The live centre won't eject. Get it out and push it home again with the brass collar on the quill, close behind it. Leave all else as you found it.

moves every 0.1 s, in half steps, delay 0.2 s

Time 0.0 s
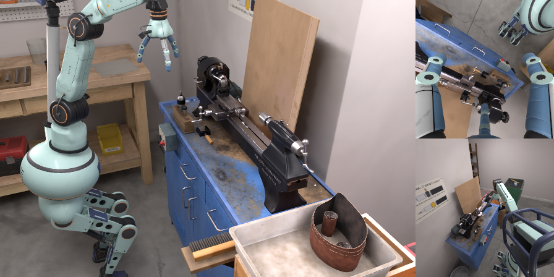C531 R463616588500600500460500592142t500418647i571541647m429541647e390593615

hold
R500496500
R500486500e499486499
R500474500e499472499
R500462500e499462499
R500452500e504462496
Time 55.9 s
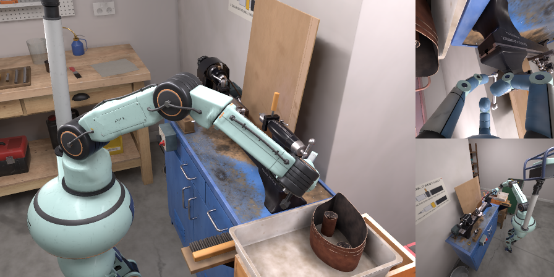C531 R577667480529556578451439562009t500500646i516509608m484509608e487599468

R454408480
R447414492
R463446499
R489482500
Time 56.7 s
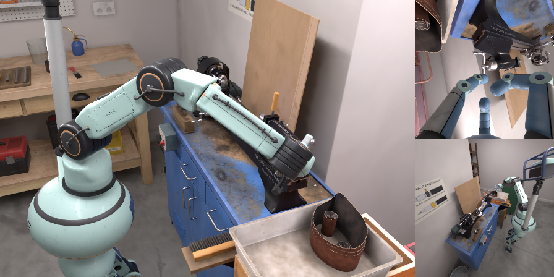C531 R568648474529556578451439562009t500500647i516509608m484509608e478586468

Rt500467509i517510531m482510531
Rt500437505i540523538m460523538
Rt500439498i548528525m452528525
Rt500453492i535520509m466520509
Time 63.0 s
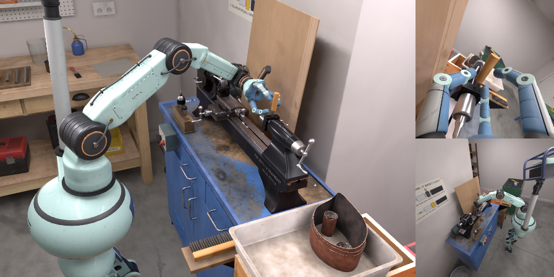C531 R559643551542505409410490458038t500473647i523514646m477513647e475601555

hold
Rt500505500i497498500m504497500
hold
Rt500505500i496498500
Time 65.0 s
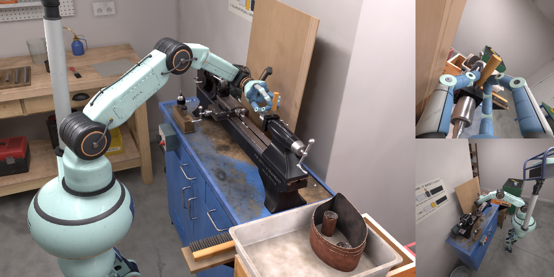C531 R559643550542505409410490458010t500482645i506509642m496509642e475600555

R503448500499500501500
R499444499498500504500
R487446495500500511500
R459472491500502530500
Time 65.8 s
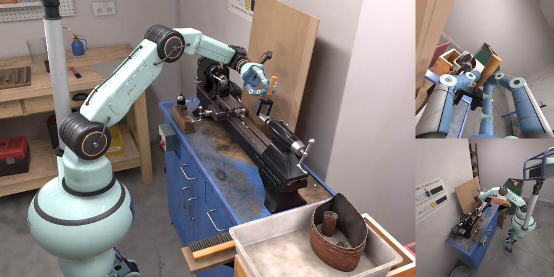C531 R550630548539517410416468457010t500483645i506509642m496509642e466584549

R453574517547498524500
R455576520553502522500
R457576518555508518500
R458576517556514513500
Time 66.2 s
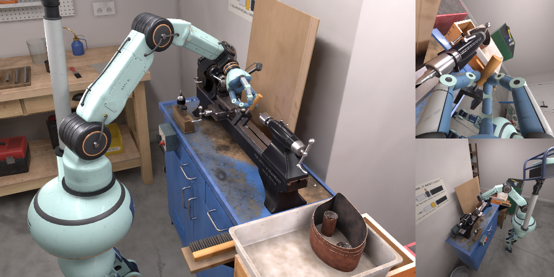C531 R539647551535551421425465444010t500483645i506509642m496509642e460576544

R461576517555520512500
R464572517553526510500
R464574520553528510500
R465574521553532508500
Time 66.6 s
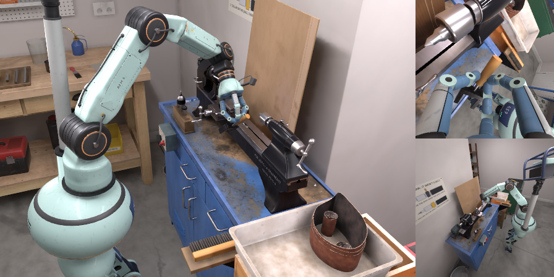C531 R529664556521581445421481442010t500483645i506509642m496509642e459572538

R468576524552536506500
R471578530548534505500
R473580533542530502500
R476584533535524500500
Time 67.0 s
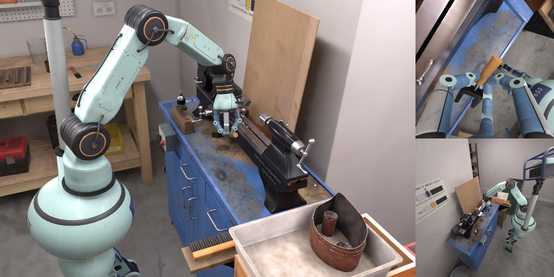C531 R521681562507597476409496458010t500483645i506509642m496509642e460571534

R479586528528516498500
R485584519520510498500
R491578511510506499500
R497564506506504500500
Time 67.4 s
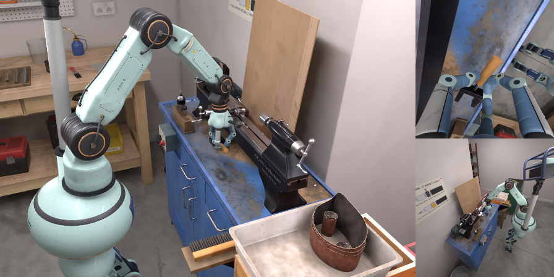C531 R516700569505600498404504473010t500483645i506509642m496509642e465575536

R499550501
R500536500
R499532499
R500528500
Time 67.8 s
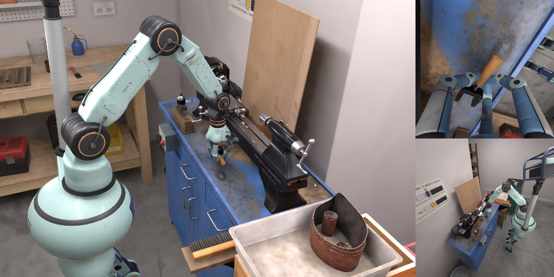C531 R516713570505600501403505475010t500483645i506509642m496509642e470581539

R500524500t500524486i480485483m520484482
R500516500t500509496i493494495m507494495
Rt500499500i501500500m499500500
Rt500497500i503501500m497502500
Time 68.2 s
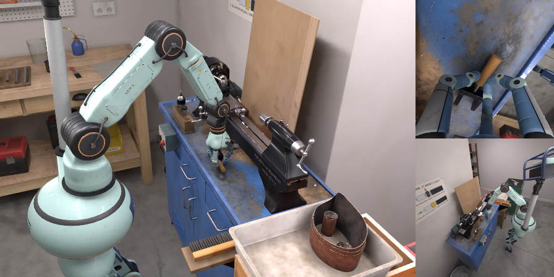C531 R516719570505600501403505475010t500483645i506510642m496509642e472584540

Rt500495499i504502500m496503500
R500500500t500491500i511504502m487504502
Ri514504504m484503504
Rt500496501
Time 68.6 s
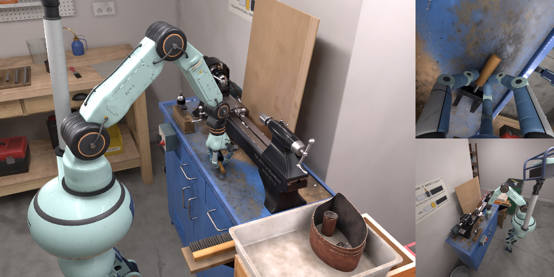C531 R516719570505600501403505475018t500478645i510511642m493512642e472584540

Ri507501502m491501502
Rm493501502
Ri502499501
Ri502499501m495501501
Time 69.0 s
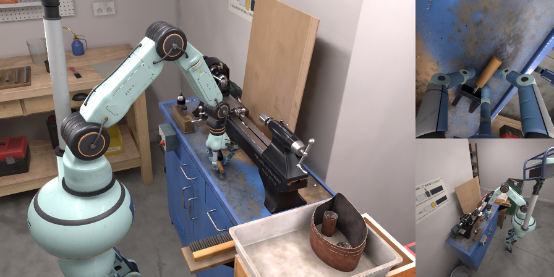C531 R516719570505600501403505475037t500472646i522515646m479513646e472584540

Rm496501501
hold
hold
hold
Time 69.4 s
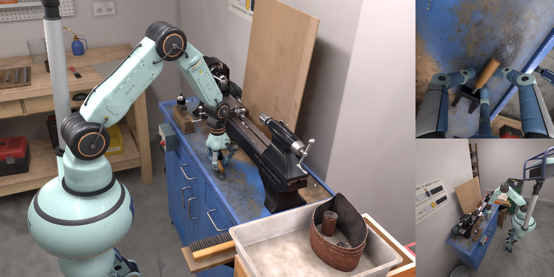C531 R516719570505600501403505475040t500472646i524514647m475514647e472584540

R500500503
hold
Rm498501500
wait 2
R497478500m499501500
R497456500501506501500t500504500i495497500m504498500
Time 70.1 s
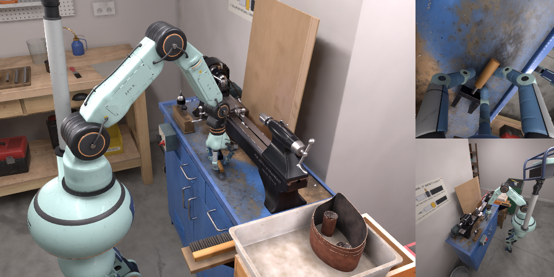C531 R516719571505600501403505475041t500472646i524514647m475514647e472584540

R499456499505534509500
R502468496511564520500t500504501i495497500m505497500
R503478497513580526500t500504501m505497500
R503482497516582529500t500508497i489494495m511494495
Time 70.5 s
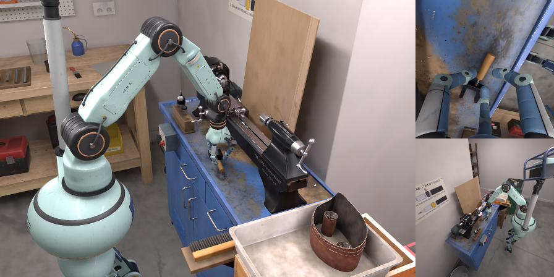C531 R515710570499600505400499500032t500476647i520511647m478512647e470580537

R500488497516580532500t500502499i498499499m502499499
R500492497513578534500i501501500
R503492497514578539500i504503502m497502502
R503492497515574540500t500499501
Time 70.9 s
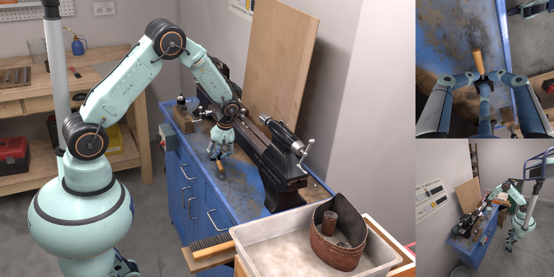C531 R515707570484596521421474556022t500480646i516509645m483510645e474581531

R503494497517570542500
R501494499517566544500
R501494499517566547500
R503496500518564549500
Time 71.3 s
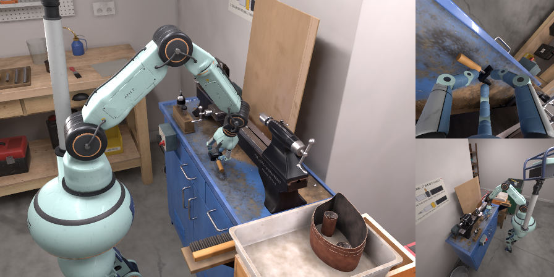C531 R515705570472585544472449581026t500479647i518511646m482510646e480584525

R504498499519560550500
R504502499519556550500
R504510499521554552500
R503522500522554553500
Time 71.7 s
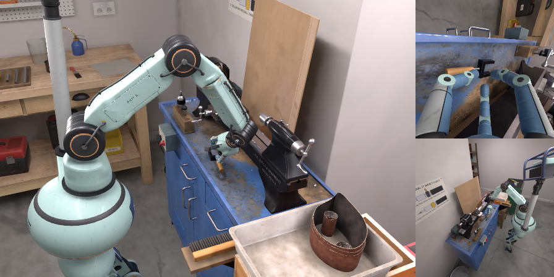C531 R516704571470567568530439573026t500479647i518511646m482510646e487590518

R500536500523554555500
R499544499522548550500
R499532499513530532500
R499510499504510510500
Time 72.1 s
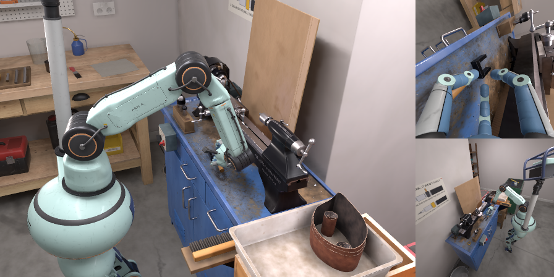C531 R516710572478543587576452543026t500479647i518511646m482511646e495603513

R497500500
hold
R500502503
R497510514
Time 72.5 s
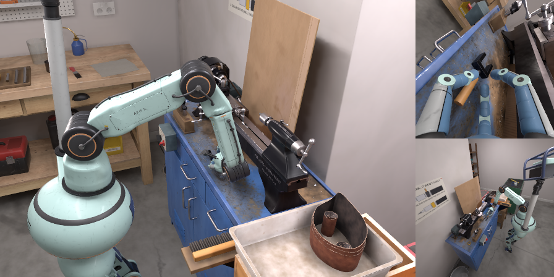C531 R516712571480541589580454538026t500479647i518511646m482511646e496605513

R492520527
R492528529
R496530523
R500520511
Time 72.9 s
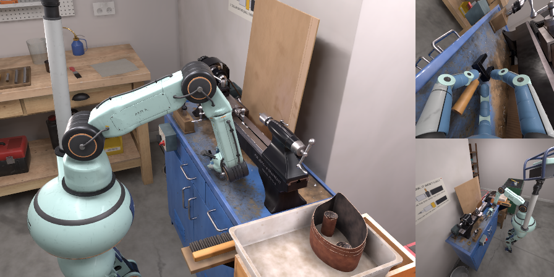C531 R515716576480541589580454539026t500479647i518511646m482511646e497608516

hold
hold
Rt500505500i496498500m501497501
hold
Rt500505500i496497500m502496501
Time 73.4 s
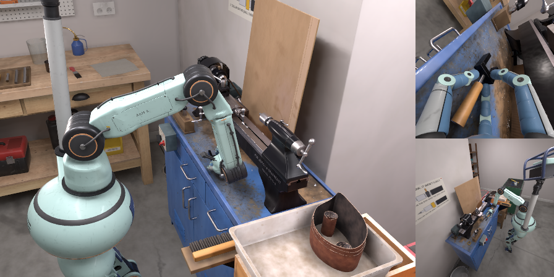C531 R515718577480541589580454539024t500479647i518511646m484511646e498610517

Rt500502499i497498499m502497499
R498500504t500506498i493496497m506494497
R495500521t500501500i499499500m500498500
R489500541t500499500
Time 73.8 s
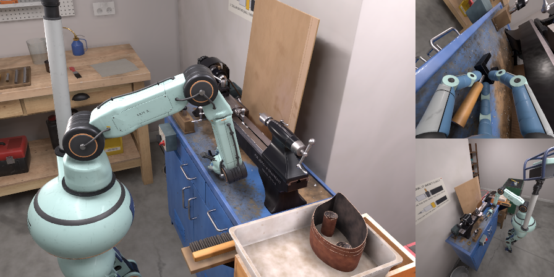C531 R515718577480541589580454539014t500485646i513508646m487508646e498610517

R487500553500498500500t500501499i499499499m502499499
R487500556t500503499i497498498m504498498
R487500556500498500500t500502500i497499499m503499499
R487500556
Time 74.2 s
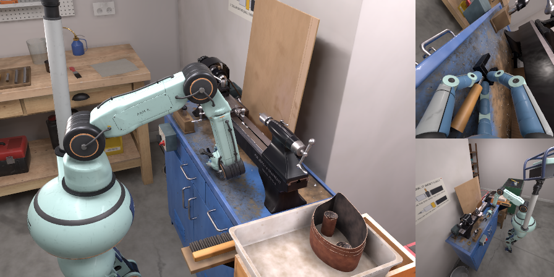C531 R513718586479541589580454540010t500486645i511506645m489506645e496610525

R485500557501498501500m501499500
R485500555t500502499
R487500556500498500500i500499500m501498499
R485500557
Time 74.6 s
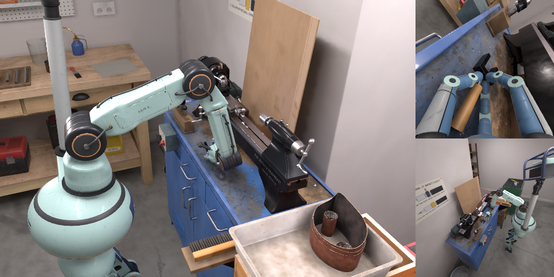C531 R509718598478541589579455541007t500487646i509506645m490506645e494611533

R485500557t500501500i501500501m500499500
R487500556500498500500
R487500556t500500501i502501501m499500501
R487500556
